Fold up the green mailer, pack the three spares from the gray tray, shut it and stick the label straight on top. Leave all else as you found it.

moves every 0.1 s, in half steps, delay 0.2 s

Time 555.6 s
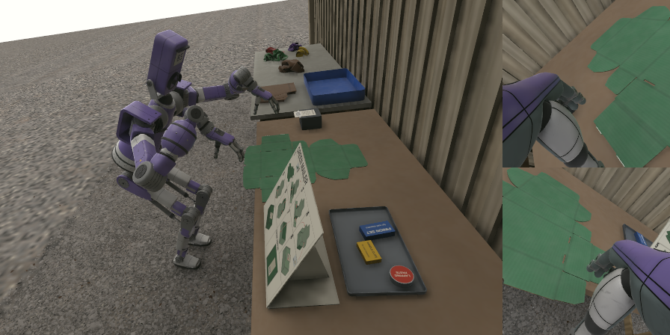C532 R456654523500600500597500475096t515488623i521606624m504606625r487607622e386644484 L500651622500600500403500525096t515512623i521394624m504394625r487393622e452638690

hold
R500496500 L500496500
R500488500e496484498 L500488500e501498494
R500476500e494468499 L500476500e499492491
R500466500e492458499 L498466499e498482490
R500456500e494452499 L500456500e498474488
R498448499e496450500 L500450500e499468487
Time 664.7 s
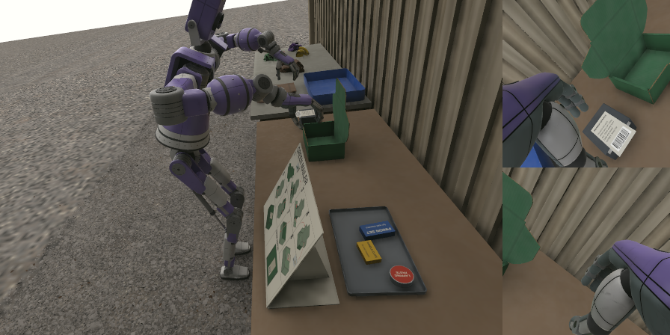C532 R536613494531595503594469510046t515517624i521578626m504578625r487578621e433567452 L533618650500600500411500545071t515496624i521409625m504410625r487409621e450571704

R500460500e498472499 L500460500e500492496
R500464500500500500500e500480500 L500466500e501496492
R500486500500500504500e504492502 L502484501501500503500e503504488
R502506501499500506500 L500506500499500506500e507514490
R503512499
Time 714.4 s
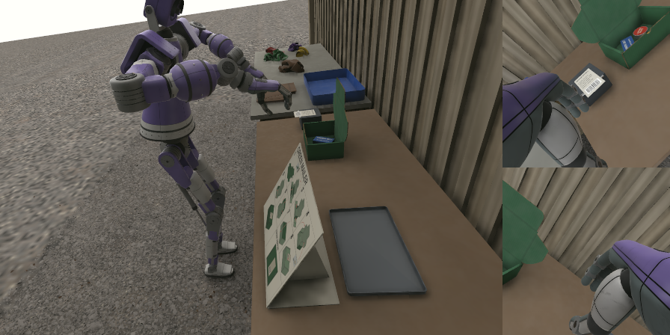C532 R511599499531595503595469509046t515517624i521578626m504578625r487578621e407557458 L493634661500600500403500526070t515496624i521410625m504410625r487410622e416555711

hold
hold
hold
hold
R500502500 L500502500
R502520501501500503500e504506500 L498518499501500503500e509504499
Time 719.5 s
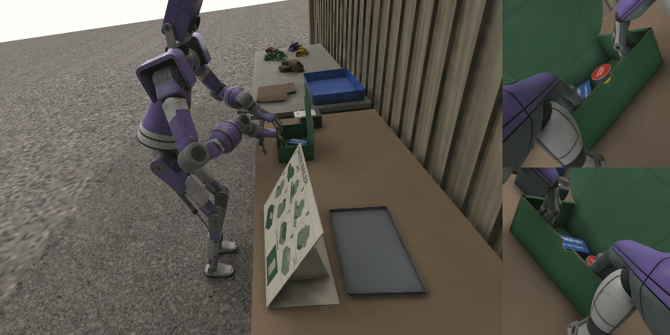C532 R502672561516599505593483532060t515510624i521585625m504584625r487585621e430632488 L504672599516598493411517541060t515491624i521416625m504416625r487415622e437633678

R521428487496480498500i500501500 L521428511503520497500i500499500
R522434479493466495500 L523436518506534496500
R526448474492454494500 L527448523509546495500
R530454469490450493500 L532454527509552493500
R530456469492450494500 L533456529509550493500
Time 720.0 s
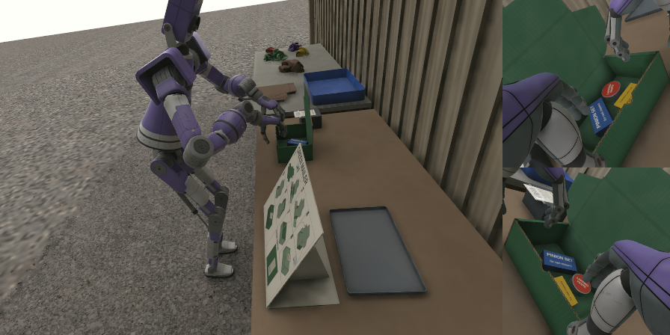C532 R507655558518598505585482549059t515510624i521584625m504584625r487585621e437624482 L510655602517598493420518557060t515491624i521416625m504416625r487415622e445625684

R529454469492448494500 L531454529508550492500
R529454469490448493500 L529454528508550492500
R529456469490448493500 L531454529510552491500
R529454469490448493500 L531454529510552491500
R529456469492448494500 L532456527509552493500
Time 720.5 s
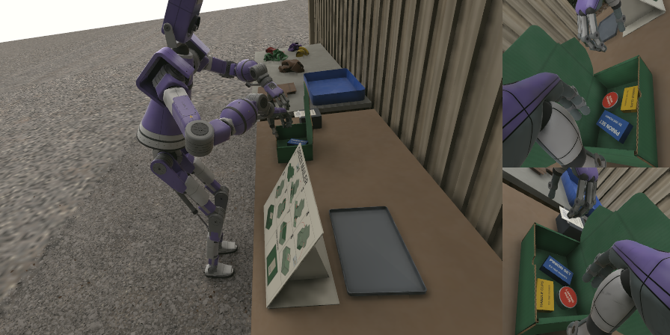C532 R514645551521598504557484581059t515510624i521584625m504584625r487585621e443606473 L517645608521598493451517585060t515491624i521416625m504416625r487415622e453607693

R529454469490448493500 L532454527509554493500
R528454471491448492500 L532454527509554493500
R527456472491450492500 L529456528509550493500
R519470482493466495500 L519472517507534494500
R508488492 L507488505
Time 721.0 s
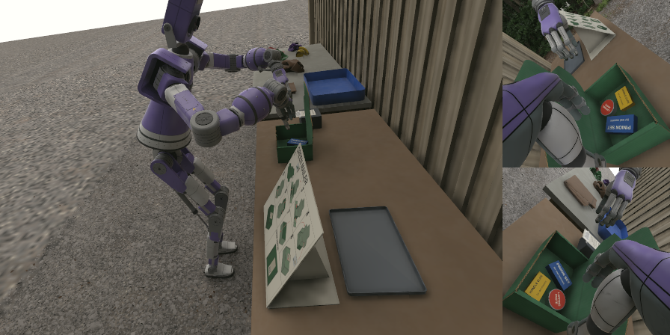C532 R523632542525596507509490599059t515510624i521584625m504584625r487585621e451598473 L526631616524597490501510600060t515491624i521416625m504416625r487415622e461599691

hold
R498500499500500500500 L497500501500500500500
hold
R500502500
hold
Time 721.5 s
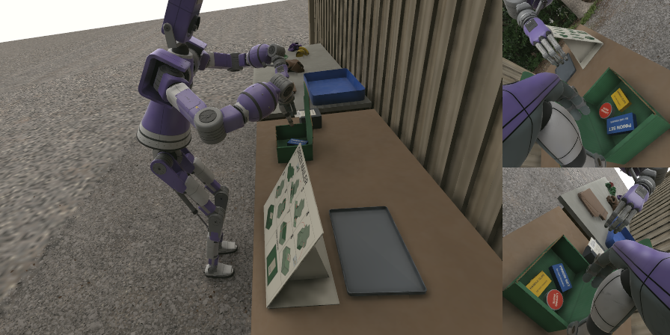C532 R524629541526596508498492600059t515510624i521584625m504584625r487585621e454597475 L528629618525596490512508599060t515491624i521416625m504416625r487415622e465598689

hold
L501500498
hold
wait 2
R505496498496480498500 L506494502503520497500
R511490494492462494500 L513490505507538494500
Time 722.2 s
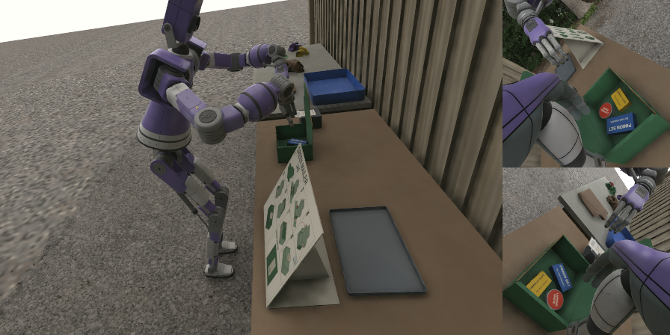C532 R524629541526596508498492600059t515510624i521584625m504584625r487585621e454597475 L528629618525596490512508599060t515491624i521416625m504416625r487415622e465598689

R516488494490452493500 L519488506508548492500
R518490494490454493500 L520492504509548493500
R528492501492456494500 L527492498509548493500
R543498507492460494500 L539496490509544493500
R561506515493464497500e567478568 L559504479509538493500e561474428
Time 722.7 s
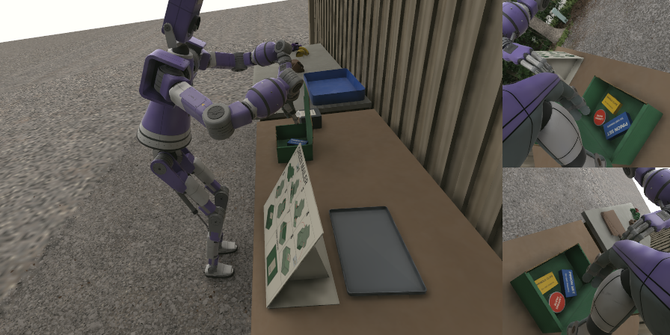C532 R527627540527596510468499595059t515510624i521584625m504584625r487585621e462596481 L531627619526596487541501591060t515491624i521416625m504416625r487415622e472597683

R573514522493470495500e570474580 L572512470507534494500e564468410
R561530520495482496500 L562530472504520495500
R538546514 L538548482
R517554507 L517554492503500499500
R506546502500504500500 L506546496500498500500
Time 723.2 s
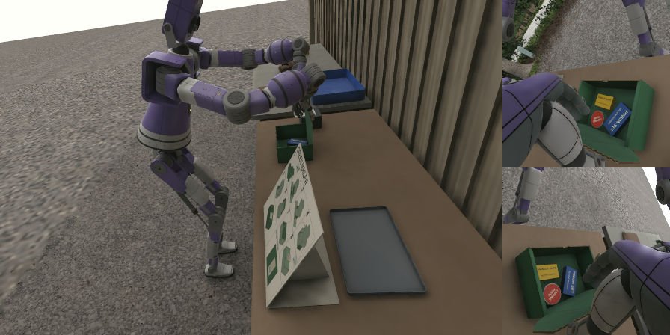C532 R542630543527595513442505582059t515510624i521584625m504584625r487585621e477592498 L546629613526595484568494573060t515491624i521416625m504416625r487415622e486591664

R497526501504516502500 L499528497496484500500
R493508506507528503500 L493510497492470503500
R489496506509536504500 L488496497491464507500
R486496507511536505500 L484494496489462506500
R486496507511538505500 L485496494489462506500
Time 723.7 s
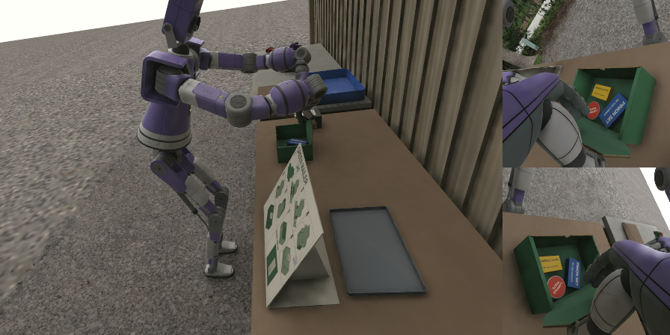C532 R543639545527595512451503587059t515510624i521584625m504584625r487585621e476597498 L547639612527595485560496580060t515491624i521416625m504416625r487415622e485596663

R485496509511536505500t501500501e466512462 L485496494489462506500
R487496510511538505500 L484496491489462506500r500501500
R486496512511536505500t502501501 L485496489489462506500e469510537
R487496514512538503500t502501500r499498500 L486496487489462506500t502498500r499501499
R488496517512538503500t502505500i500497500m500498500r499494500 L486496483489462506500t503498500
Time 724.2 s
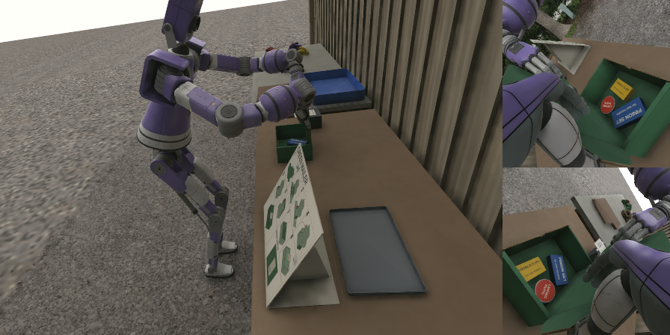C532 R540638547527596512482493598061t513508625i521584625m504584625r488585621e468601489 L543638610526595485530507595061t513492624i521416625m504416625r488415622e477602673

R489498521513538505500t502511500i500494500m500497500 L486496481489462506500
R488496523511534505500t502514499i500493499m500496499 L485496478489464506500t503497500r498499500
R488496534509528504500t502509499i500497499m500498499 L483496469490470504500
R484498548507522503500t501496500i500506500m500503500r500505500 L480498455492476503500t503496501
R489498556t501493500 L484500445r500499501
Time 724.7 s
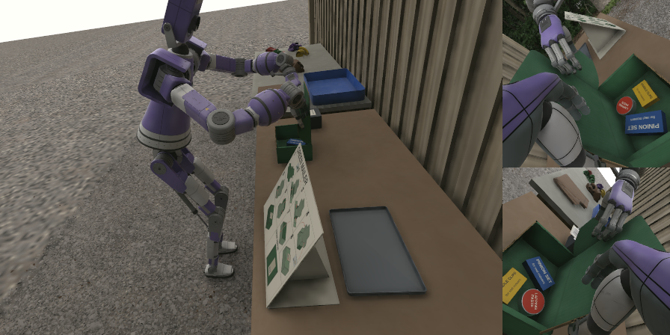C532 R537637551527595512515483598052t514513625i521578625m504582625r487579621e461603484 L540637606526595485497516599062t514493624i521416625m504416625r488417621e471604680

R495500552t501494500 L490500448t502494501
R501500533t502499500r500502500 L497500466t500497500i500501500r501502500
R499496513 L498496488500498500500t499494500i500503500m500502500r501506500
R493470497t503504500 L494470504t499490499i500506499m500503499
R488444488502502501500t502505500 L487442510t500491500i500504500
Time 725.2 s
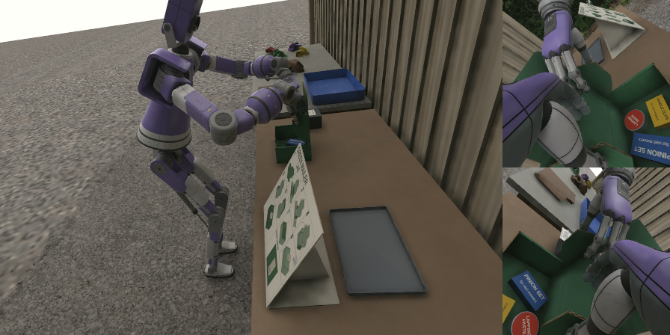C532 R535637563527595512524481595065t514505624i521584625m504584625r487584621e463605486 L536636595526595485486520597061t516492625i521416625m504416625r487415622e472606677

R488438477507506505500t502506500 L485430509497492503500t500489499i500505500m500503500e503466519
R488454467512512514500t501505500 L489436506495480507500i500503500
R494474452519518521500t499502500e476484470 L493442501491468511500t500488498i500509499m500507500r500502500
R497484442527522529500t499500500 L493444497489460515500t499502500i500501500m500502500
R499490436530526532500 L493446495489454515500i500498500m500502500r500502500
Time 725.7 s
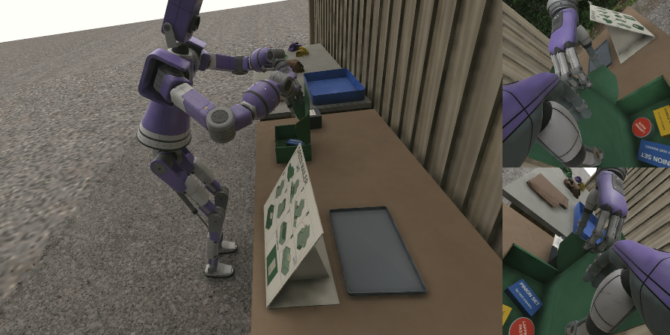C532 R532626559524596515529478593060t517510624i521584625m504584625r487585622e461601482 L534623596526595485479521595044t516480624i521423625m504420625r488421622e472601681

R499492436530526532500t499499500 L493446495489452515500t500503501i500500501m500502500r500503500
R502496440529528530500 L494448493487454514500i500501500m500500501r500505500
R505500441528530527500 L497450492487454514500t501493499i500504500m500501500r500504500
R512508451527534523500 L508464486492452509500t500499500i500501500m500504500
R521514457527538518500 L519476482498450506500t500496500i500502500m500502500
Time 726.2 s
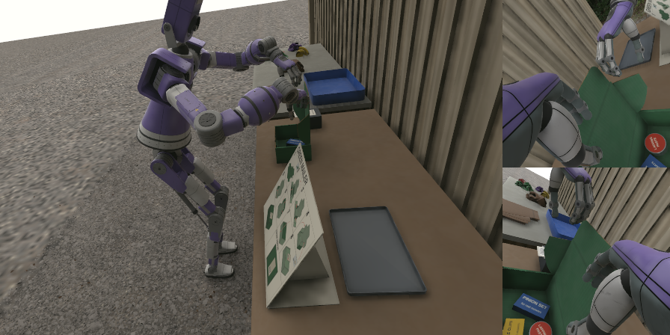C532 R531622544504593537556467576060t515510624i521584625m504584625r487585622e452600475 L532609595519597484441525577040t515480624i521426625m504424625r488425622e473596681

R524520460526538515500 L525484478500450504500t500502501i500500501m500502500
R525520463524540515500 L527482477501450503500i500499500m500501500
R525520463524540515500 L527484477501450503500i500499500
R524520465524540515500e477500488 L527482477502450501500
R523526473522536514500 L527484477502450501500
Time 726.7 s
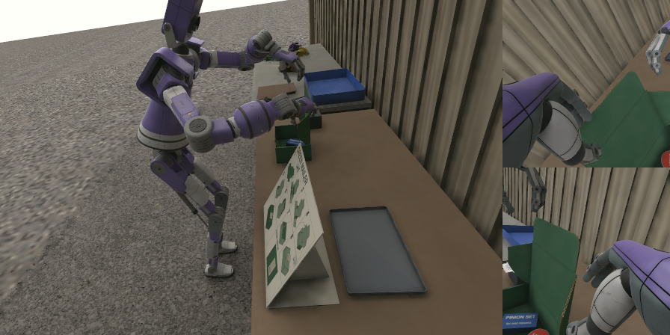C532 R535625535504583555580464548060t515509624i521584625m504584625r487585622e445602472 L536603591520597488415523547035t515477624i521428626m504427625r488427622e482594671

R524534489519528510500 L526486479501454503500
R526554520510516507500 L516490487501470503500
R527566544 Le506488485
R517544538500502500500
hold
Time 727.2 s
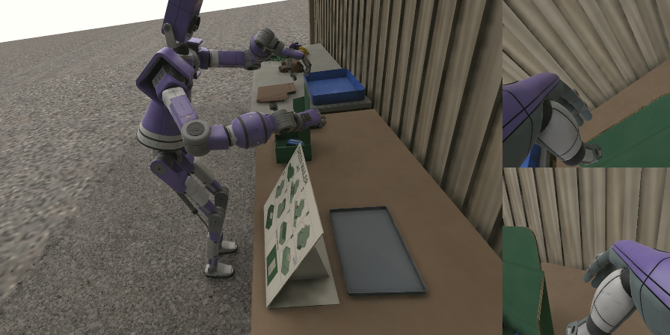C532 R543634530514572568594469513060t515509624i521584625m504584625r487585622e443606472 L543599586520598498402520505036t515478625i521427625m504427625r488427622e490590654

R499502502
L499500497
hold
R500500500
L502500501
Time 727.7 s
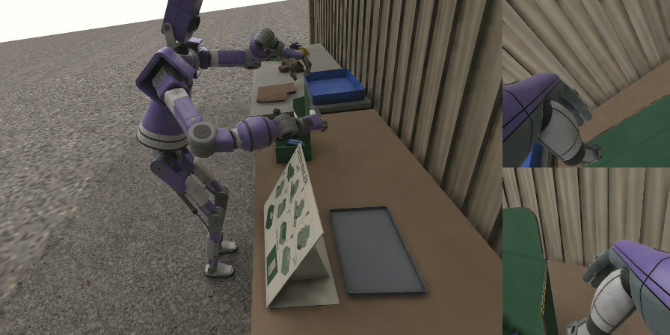C532 R545639535514572568594469512060t515509624i521584625m504584625r487585622e445609475 L543598586520598499402520505036t515478625i521427625m504427625r488427622e490589654

hold
hold
hold
L520518489500500504500t500496500i500505500m500505500r500505500
L535534480501502507500t500494500
L528538481t500494500i500505500m500505500r500505500
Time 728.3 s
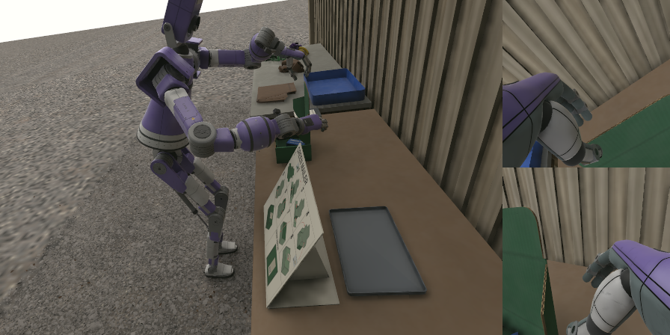C532 R545639535514572568594469513060t515509624i521584625m504584625r487585622e445609475 L543599586520598499402520505036t515478625i521428625m504428625r488427622e490589654

L509532493499500502500t500495500i500505500m500505500r500505500
L500528500t500497499i500502500m500501500
L499528502t500492498i500505499m500502499r500506500
L500526500t499496500i500505500m500505500
L500524500t500498500i500502500m500501500
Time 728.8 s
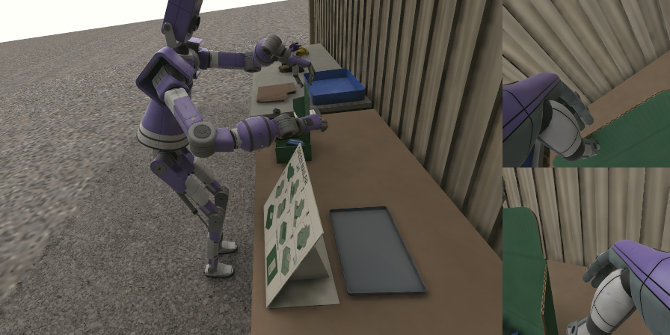C532 R545639535514572568594469513060t515509624i521584625m504584625r487585622e445609475 L548607583516599499402516506021t516471625i521435626m504435625r488435622e490592651

Lt500493498i500505499m500503499
L499504502t500501500i500501500m499500500
Lt500496499i500503499m500502500
Lt500503502i500500501m500500501r500503500
Lt500499501i500503500m500504500r500505500
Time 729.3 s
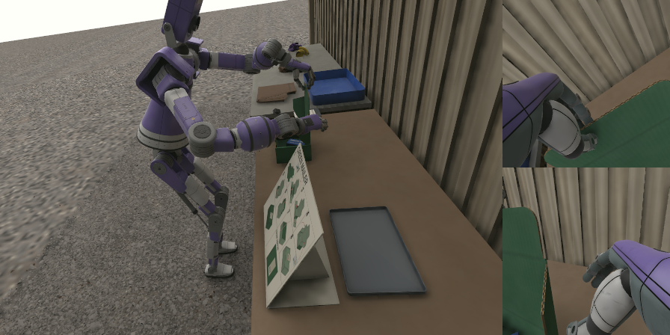C532 R545639535514572568594469513060t515509624i521584625m504584625r487585622e445609475 L548611583517599499402517505010t515464623i521440625m504438625r488439622e489595651

Lt500498501i500503501m500504500r500506500
Lt500496500i500505500m500505500r500506500
Lt500495500i500505500m500505500r500505500
Lt500499500i500506500m500505500r500501499
Lt500501500m500505500
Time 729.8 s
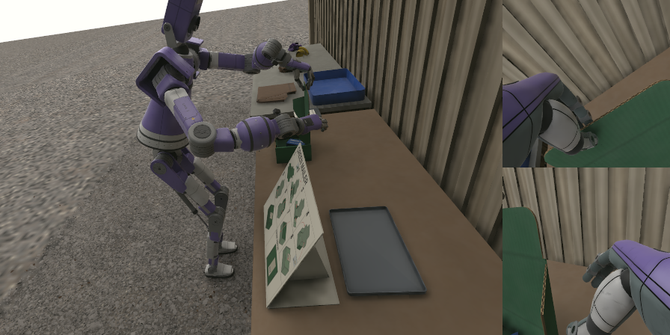C532 R545639535514572568594469513060t515509624i521584625m504584625r487585622e445609475 L548611583517599499402517506004t515462625i521445626m504443625r488446622e489595651

Lt500494498i500503498m500500499r500502499
Lt501487496i500505497m500501499r500501499
Lt502480493i499507496m500502498r500502499
Li499509496m500504498
Li499510496
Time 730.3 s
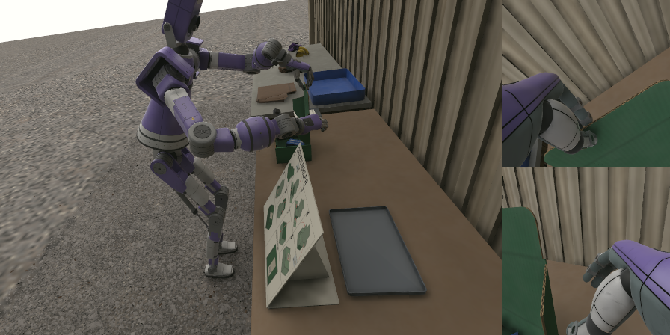C532 R545639535514572568594469513060t515509624i521584625m504584625r487585622e445609475 L548611583517599499402517506000t515462625i521448625m504446625r487447622e489595651

Lr501503499
Lm501504498
hold
hold
hold
L499498497
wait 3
L480502502500500480500
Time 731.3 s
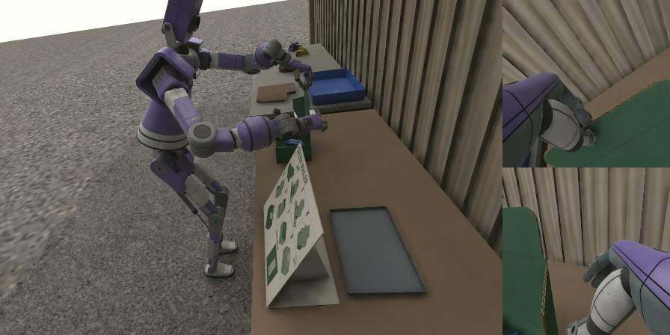C532 R545639535514572568594469513060t515509624i521584625m504584625r487585622e445609475 L548611583517599499402517506000t515460624i521447625m504446625r488446622e490595651

L460506502498500460500e481526540
L448510504498500449500
L451514503498500449500
L454520502497500451500
L455524503496500453500
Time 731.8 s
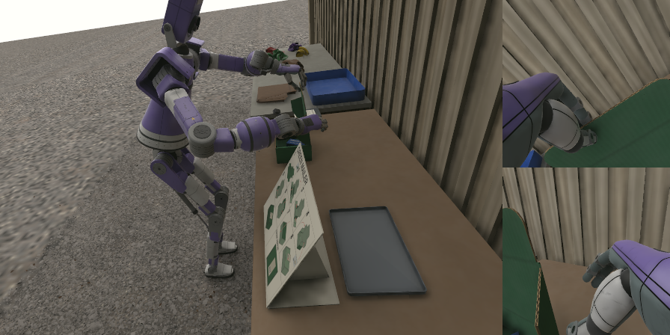C532 R545639535514572568594469513060t515509624i521584625m504584625r487585622e445609475 L541612583543590498410543506000t515460624i521447625m504446625r488446622e486599657

L458532502497498451500t502485494m500505498r500505498e469546517
L464538502497498451500e469544511
L471546501497500451500e468546508
L478552501498500454500e468546504
L482556501499498452500t502488496i499513495m500507496r502508497e469544496
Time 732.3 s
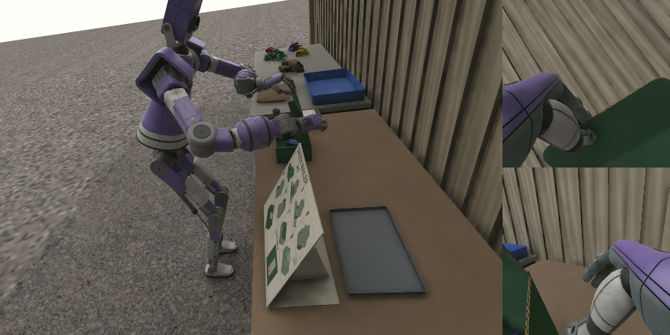C532 R544639535514572568594469513060t515509624i521584625m504584625r487585622e445609475 L531615584578562495438578503000t515458623i521446626m504445625r487444622e479610663

L488554502499498452500e475540487
L494552499499498452500e480536481
L498552499499500452500e486534472
L502550501497500451500e490532463
L504550500497500451500
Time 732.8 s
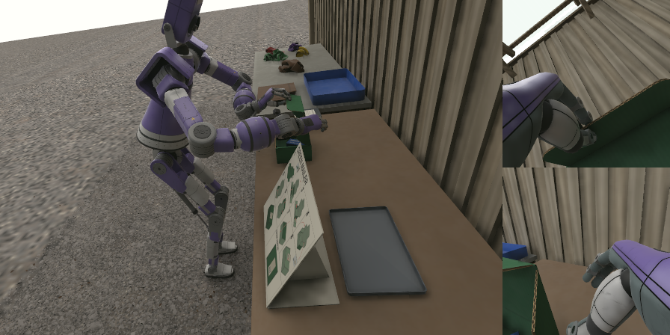C532 R545640535514572568594469513060t515509624i521584625m504584625r487585622e445609475 L527624584596527495473596501000t515459624i521447626m503446625r488446622e472620661

L509548499497498451500t502485495m501505498r500504498e481542442
L513544499497498455500t502488496i499508497m501504498r500503499e475544437
L509530499498500473500t501496499i500503499m500501500r500501500e480530455
L504516500500500489500t500501500i500499500m499500500r500499500e492512479
Lt500501500i500499500m499499500r501499500
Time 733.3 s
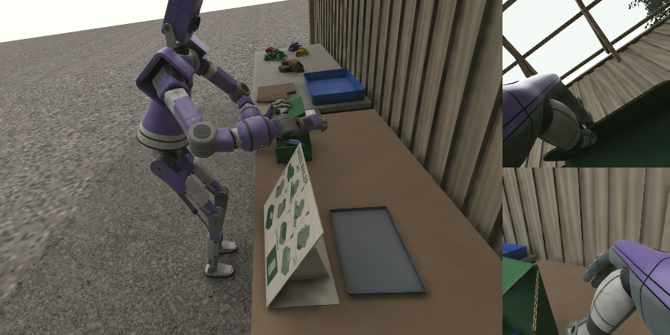C532 R545639535514572568594469513060t515509624i521584625m504584625r487585622e445609475 L528634584598480494520598498000t515460624i521446626m504446625r487446622e468630649

Lt500502499i500499499m500498499r501498499
Lt500502499i500499499m500498499r500498499
Lt500506500i500494499m500495499r500495500
Lt500506501i499493500m501494500r500494500
Li499494499m501494500r500493500
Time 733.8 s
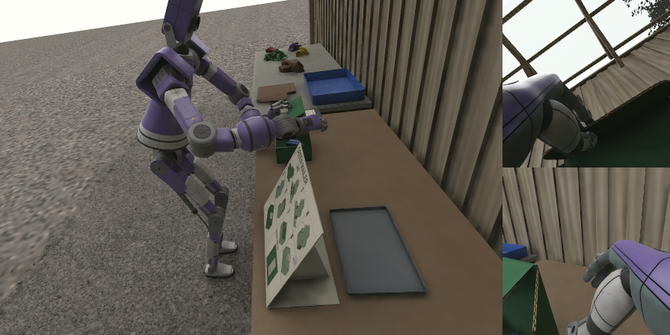C532 R545639535514572568594469513060t515509624i521584625m504584625r487585622e445609475 L528635584597478493522598498006t515463624i522442626m503442625r488442622e467631647

Lm501496500
L499500502501498503500t500503500i500498499m501496500r499496499
L477496508501498513500t500508500i500494500m501492500r500492499e479510534
L454488517501500524500t500505500i500497500m501496500r500496499e465510561
L446486529498502530500t500508500i499493500m500494500r500492499
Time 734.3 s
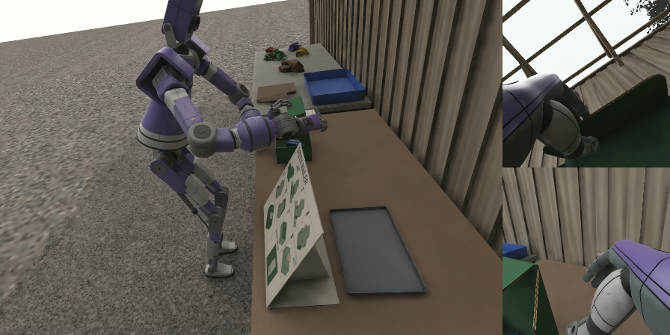C532 R545639535514572568594469513060t515509624i521584625m504584625r487585622e445609475 L528635584598479494521598499020t515468625i521433625m504433625r488433622e467631647

L459484541497504533500t500511500i499489499m499493500r500491500
L477490560492508540500i500489499m499493500r500493501
L493488573486510542500i501496500m500497500r500498501
L500490582483512545500i501502501
L501492583483512545500t500503500i500502501m500499500r500499500e473434599
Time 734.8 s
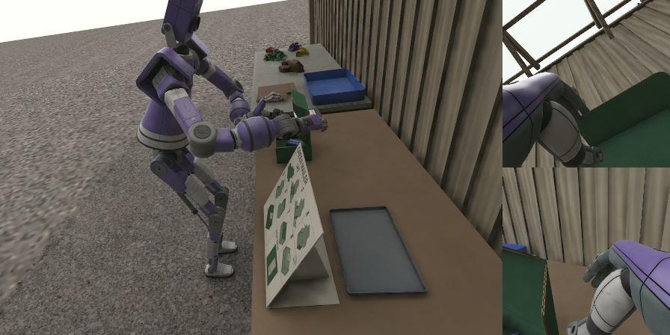C532 R545639535514572568594469513060t515509624i521584625m504584625r487585622e445609475 L518633595599511490489599495049t515483625i520418624m504421625r487420621e459630666

L512494579486518542500t500506500i500497501m500496500r500495500
L526496572488524538500
L542498566490530535500m500497500
L553500560490534533500
L558500557490538533500
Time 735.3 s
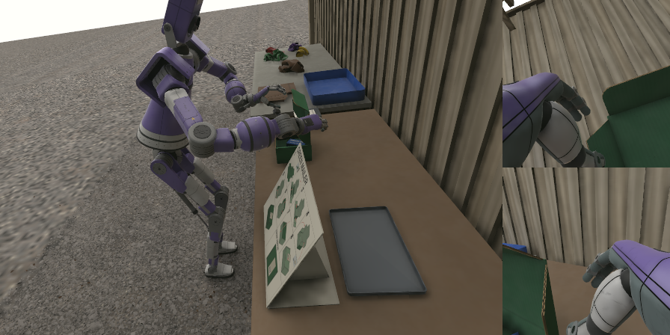C532 R545639535514572568594469513060t515509624i521584625m504584625r487585622e445609475 L521633614585544472451587489057t515489625i521417626m504418625r487417622e451611692

L559500556490538533500
L558502553492538534500
L553504544493534532500
L543506527494526530500e498506499
L532506507497518527500e496540490
